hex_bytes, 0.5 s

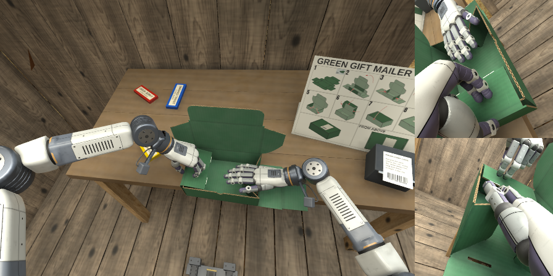R 77 726 297, -47 87 -12, -86 -43 26, 29, tips 56 104 73, 27 143 97, 5 153 102, -18 144 97, -40 124 83. L -129 645 350, -7 100 3, -99 -8 13, 30, tips 15 -26 124, 24 -70 125, 6 -73 125, -10 -40 62, -21 -39 56. Base. Camera 1533, -8 80 60, 100 10 0

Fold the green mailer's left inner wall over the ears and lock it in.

7F27EC818800800800B347D780380C8008008008008008008008008007F47FD8128077D28077A182081E7887FE8127FF7FA7D57FB80080080080180480D7FF800816800800800
